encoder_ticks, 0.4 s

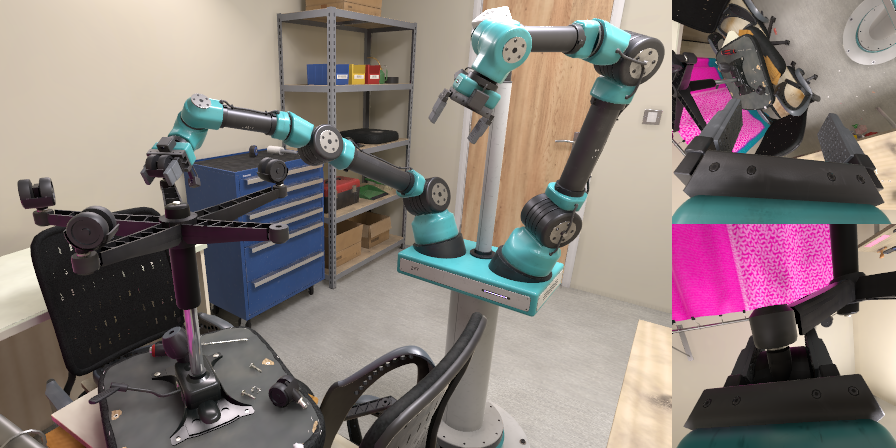R joints 11 52 21 28 59 -55, 887 -444 1196, 77 45 -46, -50 86 0, 48. L joints -37 3 100 -1 66 76, 444 79 1310, 16 -44 -88, -62 65 -44, 94. Camera 1364 525 1415, -71 -62 -32, -66 76 0
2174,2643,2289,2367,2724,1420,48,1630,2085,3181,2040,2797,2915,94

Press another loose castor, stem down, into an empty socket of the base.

2177,2645,2286,2380,2721,1415,66,1685,2187,3179,2049,2721,2659,94
